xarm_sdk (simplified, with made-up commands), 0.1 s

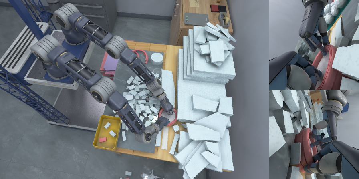R 868 -307 30, 54 15 -83, 33 87 37, 0, tips 12 31 106, 13 48 107, 5 37 63, -9 33 55. L 884 -240 32, 40 -22 -89, -50 76 -41, 0, tips 18 -37 68, 14 -40 105, 5 -37 62, -8 -34 55. Camera 742 -608 972, -10 48 -87, 99 16 -2
right.set_servo_cartesian([868.5, -306.6, 30.2, 155.9, 24.9, 148.5])
right.set_gripper_position(0)
right.move_thumb(11.7, 31.3, 106.4)
right.move_index(13.3, 47.5, 106.5)
right.move_middle(5.2, 36.7, 62.7)
right.move_ring(-8.5, 33.5, 55.4)
left.set_servo_cartesian([884.0, -240.4, 32.0, -155.3, 11.2, -141.7])
left.set_gripper_position(0)
left.move_thumb(18.1, -37.1, 67.6)
left.move_index(14.5, -39.9, 104.5)
left.move_middle(4.9, -37.0, 62.2)
left.move_ring(-8.5, -33.5, 55.4)

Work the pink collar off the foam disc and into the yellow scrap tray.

right.set_servo_cartesian([867.7, -305.8, 41.7, 156.1, 24.9, 148.6])
right.move_thumb(12.7, 45.3, 102.4)
right.move_index(15.3, 35.5, 102.5)
right.move_middle(5.2, 36.7, 61.7)
right.move_ring(-8.5, 33.4, 55.4)
left.set_servo_cartesian([883.8, -240.4, 31.9, -155.3, 11.2, -141.7])
left.move_thumb(18.0, -37.4, 68.0)
left.move_index(13.8, -40.6, 105.0)
left.move_middle(5.0, -36.9, 62.1)
left.move_ring(-8.5, -33.5, 55.3)
